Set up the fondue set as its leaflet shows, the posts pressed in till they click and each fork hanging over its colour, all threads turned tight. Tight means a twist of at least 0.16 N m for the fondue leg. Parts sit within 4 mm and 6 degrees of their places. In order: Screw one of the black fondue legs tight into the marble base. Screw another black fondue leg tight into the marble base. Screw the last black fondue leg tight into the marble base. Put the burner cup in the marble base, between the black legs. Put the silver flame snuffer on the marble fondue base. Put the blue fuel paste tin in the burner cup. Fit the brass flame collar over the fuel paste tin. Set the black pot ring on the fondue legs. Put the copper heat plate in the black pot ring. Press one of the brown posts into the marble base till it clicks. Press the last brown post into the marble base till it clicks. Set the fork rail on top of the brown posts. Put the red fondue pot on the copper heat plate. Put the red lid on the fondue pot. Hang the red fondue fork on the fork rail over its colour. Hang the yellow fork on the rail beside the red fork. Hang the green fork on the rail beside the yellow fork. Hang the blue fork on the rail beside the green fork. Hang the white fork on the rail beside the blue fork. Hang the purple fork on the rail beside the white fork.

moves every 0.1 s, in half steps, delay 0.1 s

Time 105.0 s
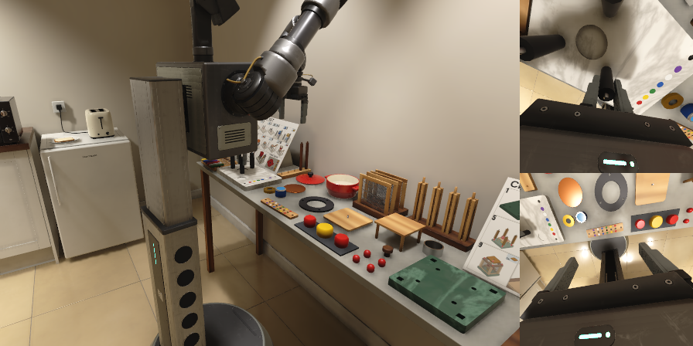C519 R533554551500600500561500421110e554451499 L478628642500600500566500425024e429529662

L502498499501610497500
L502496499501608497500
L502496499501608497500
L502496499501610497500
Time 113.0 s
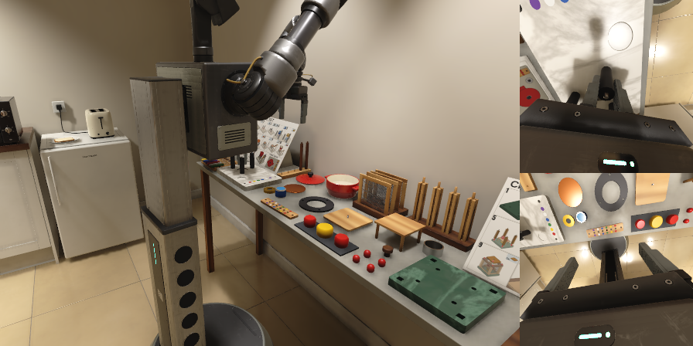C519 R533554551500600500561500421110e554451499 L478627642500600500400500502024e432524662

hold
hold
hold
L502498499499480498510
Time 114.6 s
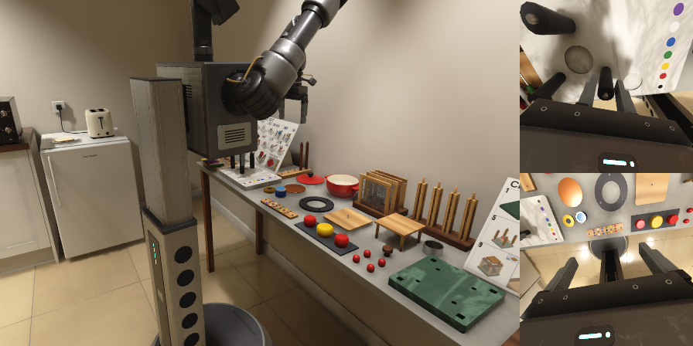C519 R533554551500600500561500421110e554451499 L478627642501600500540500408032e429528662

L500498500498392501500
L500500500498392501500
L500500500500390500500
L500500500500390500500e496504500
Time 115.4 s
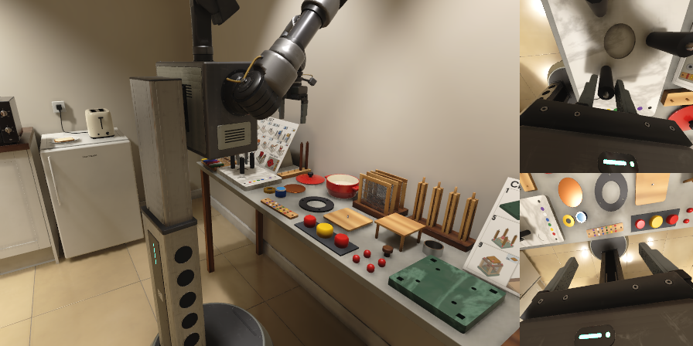C519 R533554551500600500561500421110e554451500 L478627642501600500590499543032e427532662

L499500498498390501500
L502498499498390501500
L499500498500390500500
L500500500500390500500
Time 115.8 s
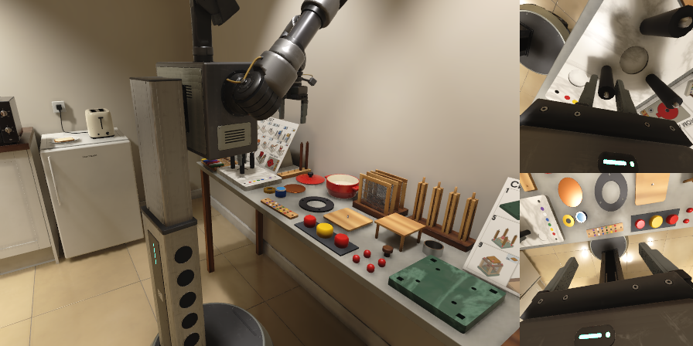C519 R533554551500600500561500421110e554451499 L478627642501600500530500595032e427533662

L500500500500392500500e496506500
L500500500500390500500
L502500499498390501500
L500500500497392499500e496502500
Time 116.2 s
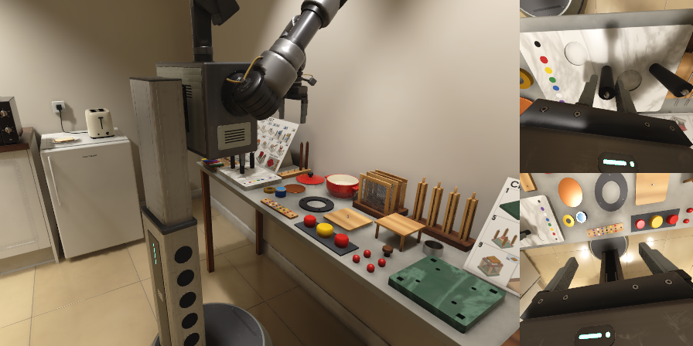C519 R533554551500600500561500421110e554451500 L478627642500600500453500588032e426535661

L500498500500398500500
L500498500500436500500
L499500498500476500500
hold
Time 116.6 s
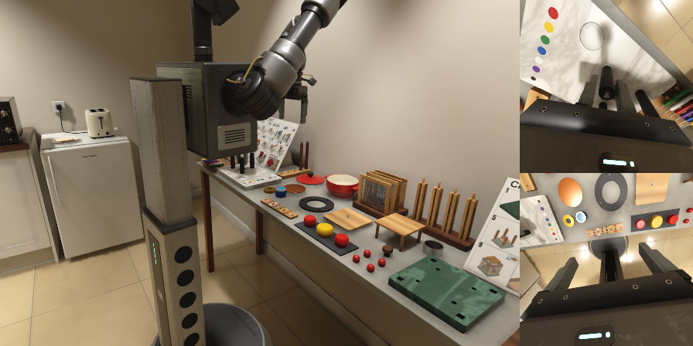C519 R533554551500600500561500421110e554451499 L478627642501600500417501555032e426535661

hold
L500500500500520500468
L500500500500544500500
L500500500500574500500
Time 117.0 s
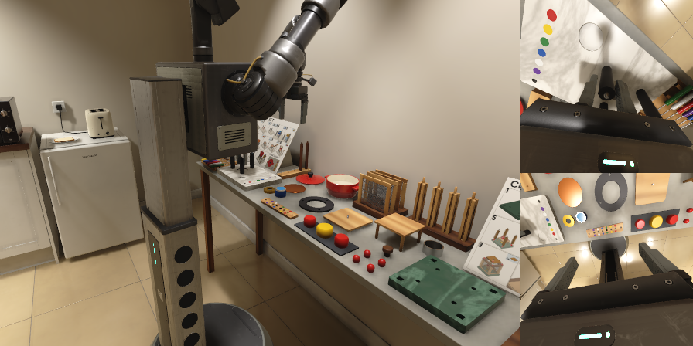C519 R533554551500600500561500421110e554451499 L478627642501600500426500567028e426535661

L500498500500596500500
L502498499502608499500e507488501
L502498499502608499500
L502498499500608500500
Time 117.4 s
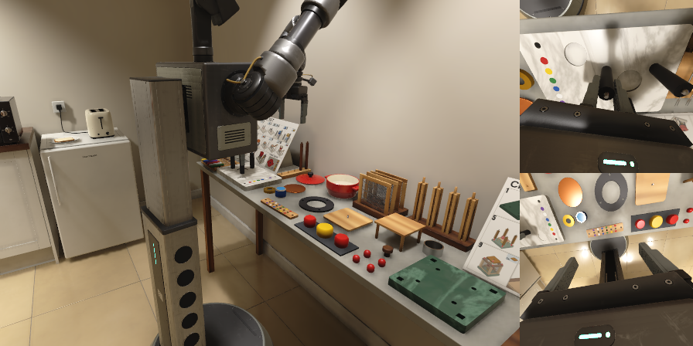C519 R533554551500600500561500421110e554451499 L478627642501600500492500600024e426533661

L502498499500608500500
L502498499502608499500
L502498499502612499500e507486501
L502498499502610499500
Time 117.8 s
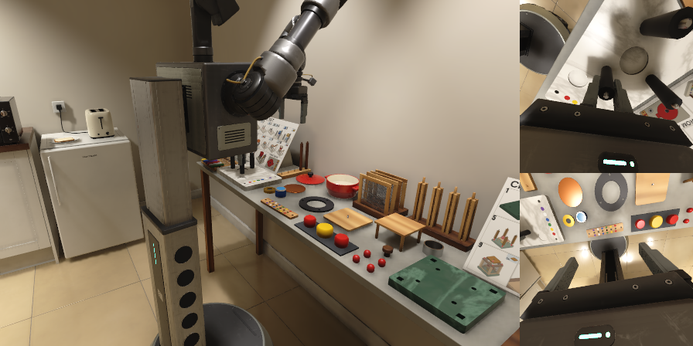C519 R533554551500600500561500421110e554451499 L478627642500600500566500575024e427532662

L502498499502610499500
L502498499502608499500
L502498499502608499500
L502498499502610499500e503492501
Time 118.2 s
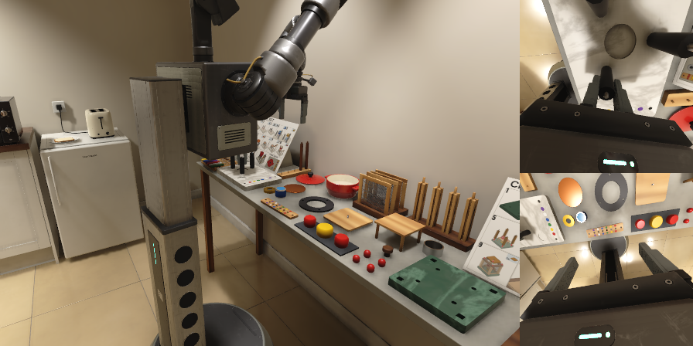C519 R533554551500600500561500421110e554451499 L478627642500600499600500505024e428531662

L502498499501610497500
L502498499501610497500e503486501
L502498499501610497500
L502498499501610497500
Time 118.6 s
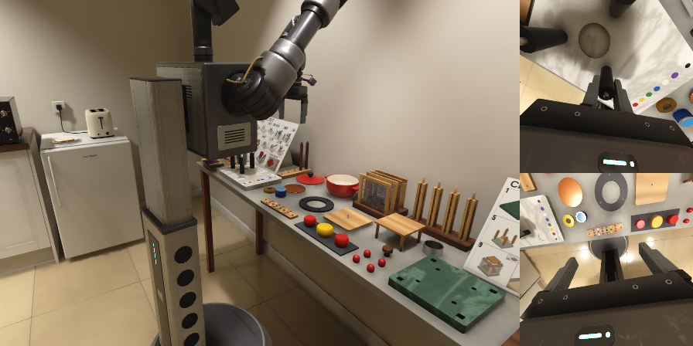C519 R533554551500600500561500421110e554451499 L478627642500600500573500431024e429529662

L502498499501610497500
L502498499501608497500
L502498499501610497500e504486500
L502498499501610497500
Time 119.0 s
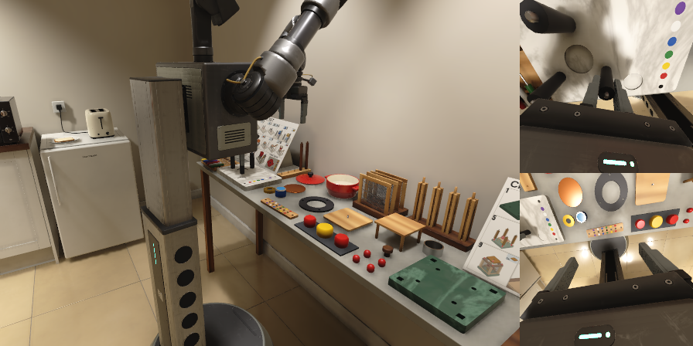C519 R533554551500600500561500421110e554451499 L478627642500600500500500400024e430527662

L502498499502610499500
L502498499502608499500
L502498499502608499500
L502498499502610499500
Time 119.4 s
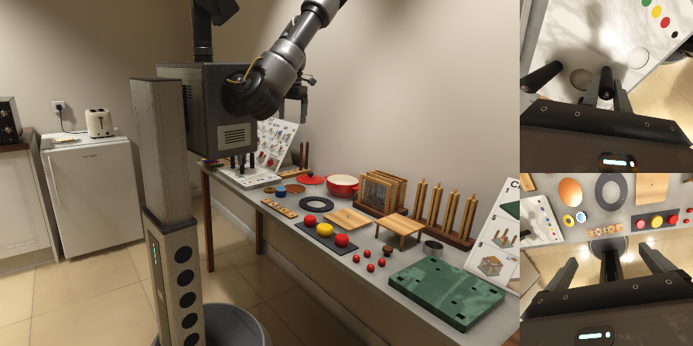C519 R533554551500600500561500421110e554451499 L478627642500600500428500430024e431526662

L502498499502610499500e504488500
L502498499502610499500
L502498499502602499500
L502498499501566497500
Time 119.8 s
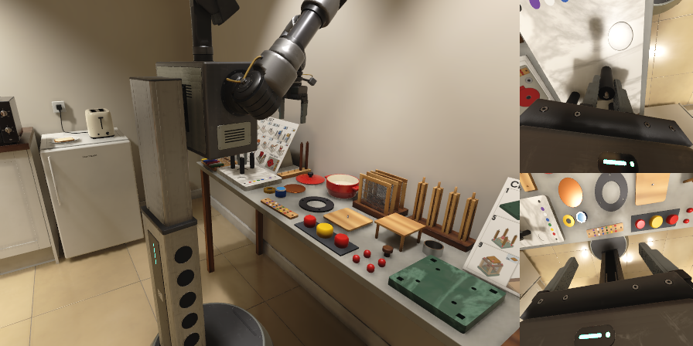C519 R533554551500600500561500421110e554451500 L478628642500600500400500501024e432524662

hold
hold
hold
L502498499499480498510
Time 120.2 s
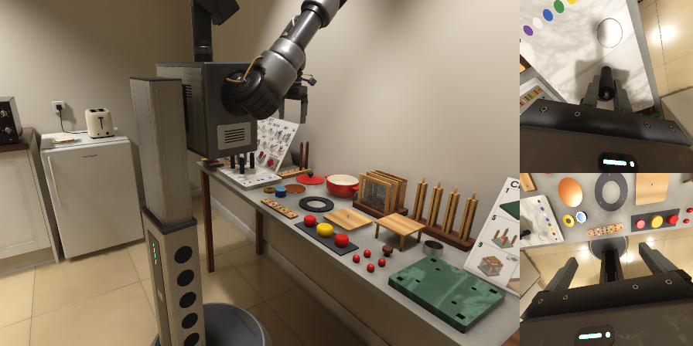C519 R533554551500600500561500421110e554451500 L478628642500600500401500513024e432524662

L502498499499458498509e500496500
L500498500500430500500
L499498498500408500500
L500500500500398500500
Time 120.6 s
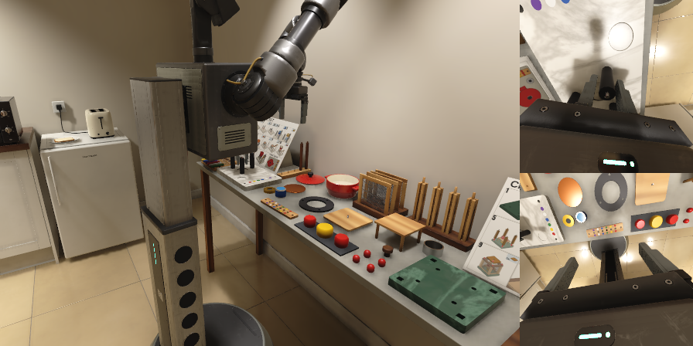C519 R533554551500600500561500421110e554451499 L479627642501600500406500466033e431524662

L498502501500396500500
L498500501500394500500
L499500498500394500500
L499500498500398500500e496506500
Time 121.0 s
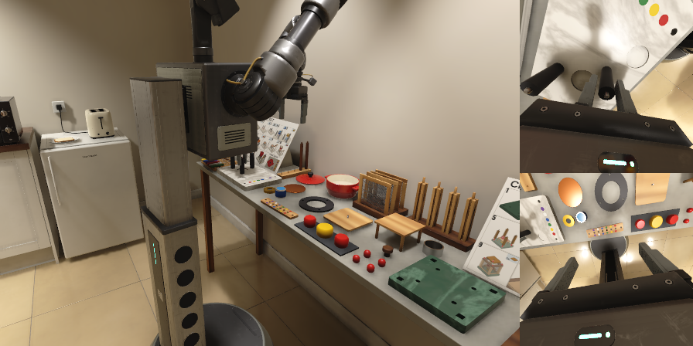C519 R533554551500600500561500421110e554451499 L478627642501600500456500410033e430527662

L500498500500396500500
L500500500500396500500
L500500500500396500500e496508500
L500500500500398500500
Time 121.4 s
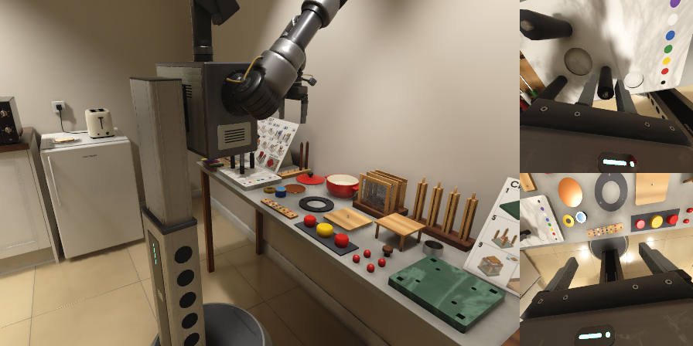C519 R533554551500600500561500421110e554451500 L478627642501600500530500405033e429528662

L500500500500396500500e500504500
L500500500497396499500
L502498499499396498500
L500500500500396500500
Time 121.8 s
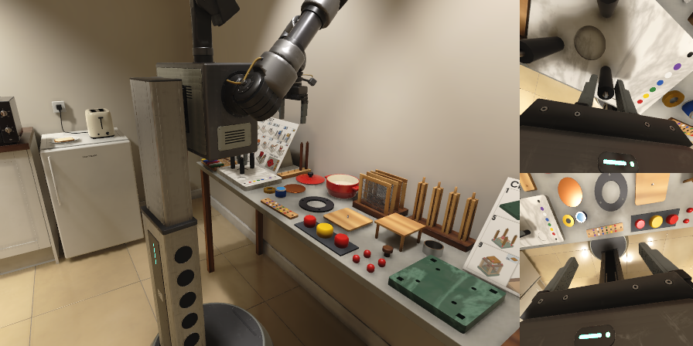C519 R533554551500600500561500421110e554451499 L478627642501600500588499453033e428530662

L500500500498396501500e502502499
L500500500498396501500
L500500500500396500500
L499500498500396500500
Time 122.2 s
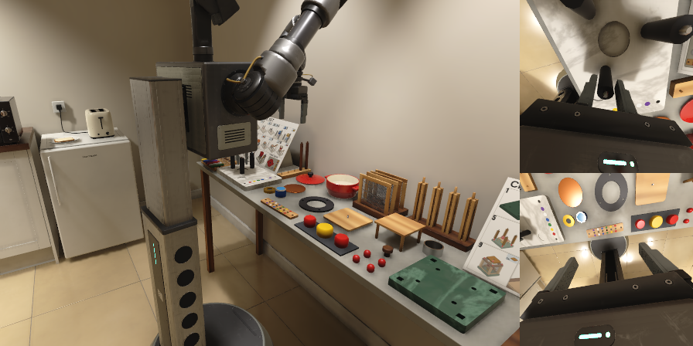C519 R533554551500600500561500421110e554451500 L478627642501600500596499527033e427531662

L499498498498396501500
L499500498498396501500e500504500
L500500500500402500500
L502500499500440500500
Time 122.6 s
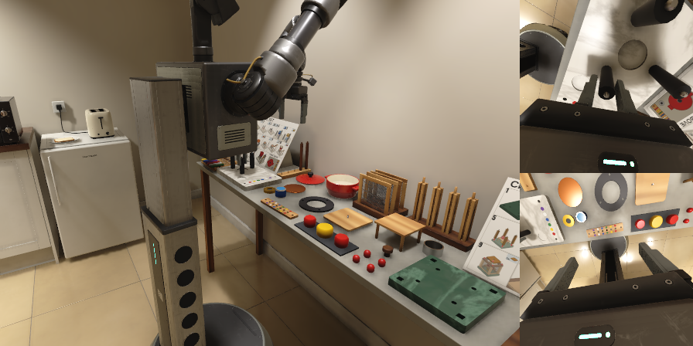C519 R533554551500600500561500421110e554451499 L478627642501600500552500585033e427532662

L500500500500478500500
L500500500500496500500
hold
L500500500500504500467
L500500500500520500500
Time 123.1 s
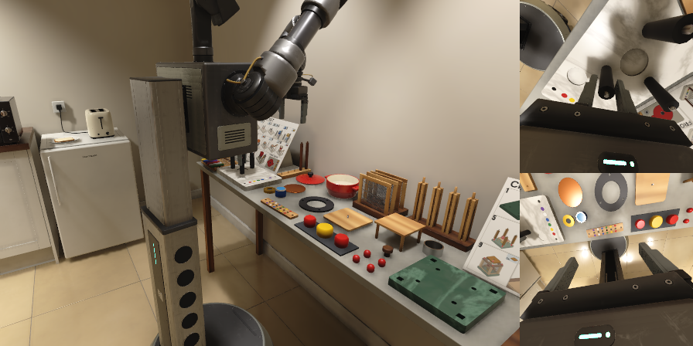C519 R533554551500600500561500421110e554451499 L478627642501600500544500590033e427533662

L500498500500542500500
L500498500500572500500
L500498500500598500500e503490501
L500498500502610499500
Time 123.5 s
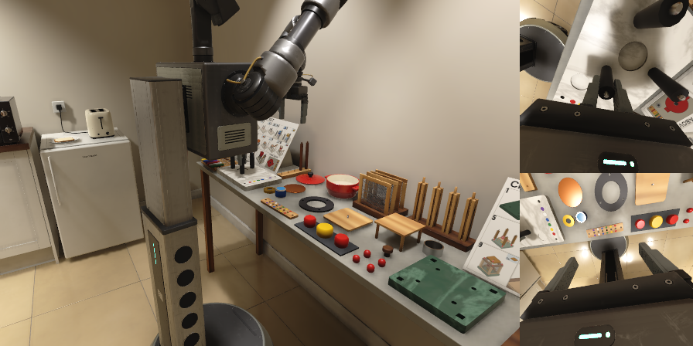C519 R533554551500600500561500421110e554451499 L478627642501600500575500566024e427532662

L500498500502612499500
L500498500502614499500e503490501
L502498499502612499500
L503498501502612499500
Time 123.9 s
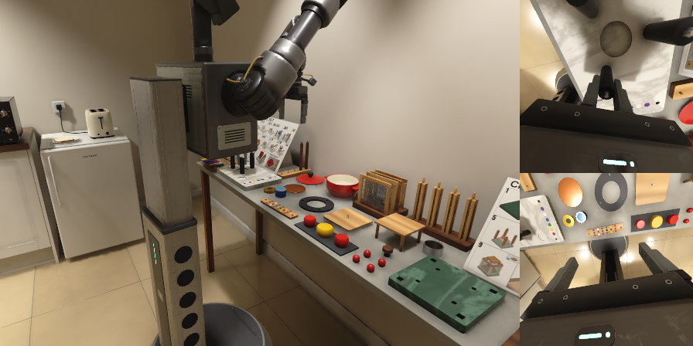C519 R533554551500600500561500421110e554451499 L478627642500600499599500489024e428530662

L503498501502612499500e503492501
L503498501501612497500
L503498501501612497500e504488500
L503498501501614497500
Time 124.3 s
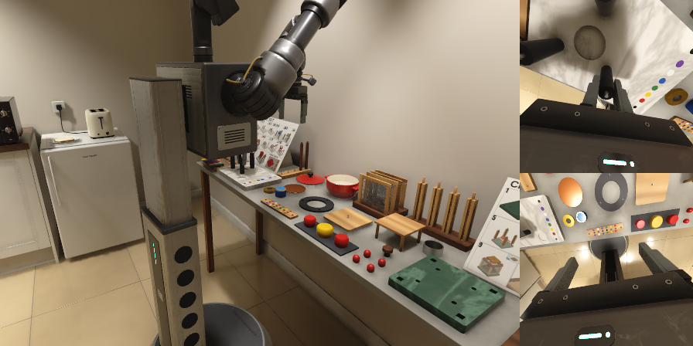C519 R533554551500600500561500421110e554451499 L478627642500600499559500420024e429528662

L502498499501612497500
L504498498501612497500
L502498499501614497500e504486500
L502498499500614500500
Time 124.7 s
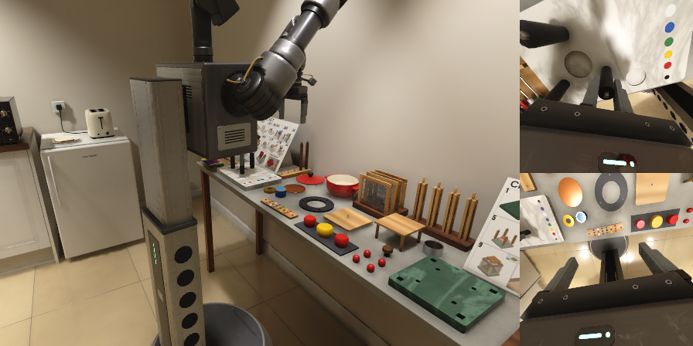C519 R533554551500600500561500421110e554451499 L478627642500600500482500402024e430526662

L500498500502616499500
L498498501502616499500
L498498501502606499500
L499498503503570501500
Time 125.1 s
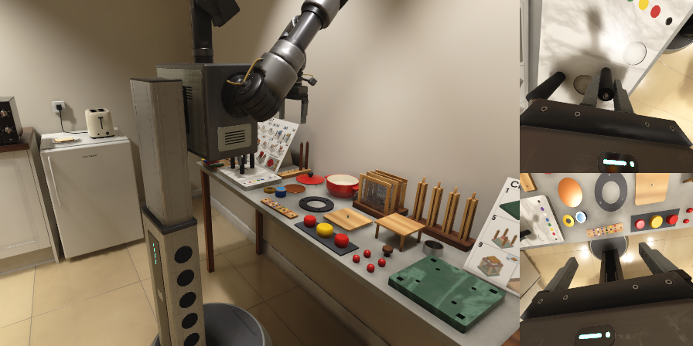C519 R533554551500600500561500421110e554452499 L478627642501600499416500446025e430525662

L500498504503528501500
hold
hold
L501500502502500499511
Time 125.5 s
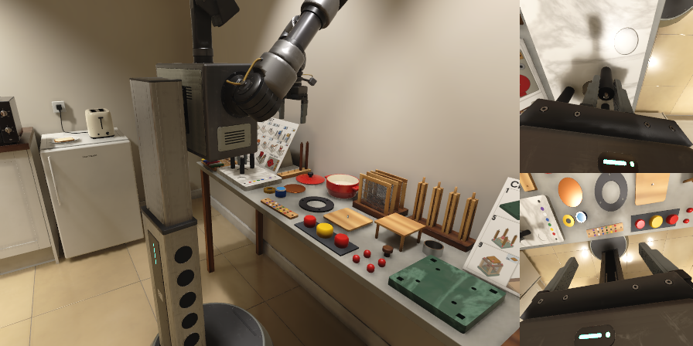C519 R533554551500600500561500421110e554452499 L478627642500600499406500465024e431525662

hold
hold
hold
L497496499
